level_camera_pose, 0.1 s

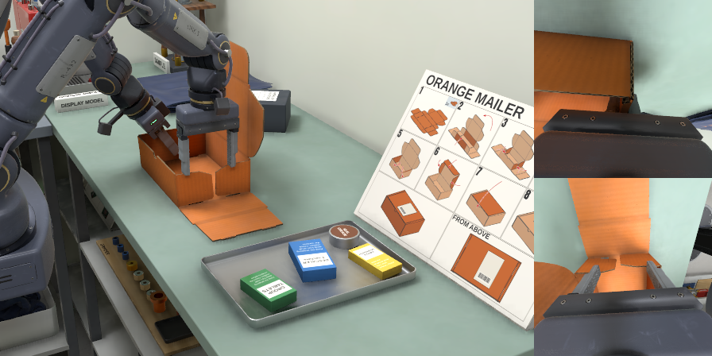R -115 542 1265, -2 100 0, -89 -2 -45, 85. L -213 592 1476, 48 84 25, -46 0 89, 9. Base. Camera 625, 0 41 91, 100 0 0
R471635566498600500411498455085 L447648619548584525454500589009 B500500500

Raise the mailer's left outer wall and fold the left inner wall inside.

R469630561498600499411498455086 L447649619548584526453500588005
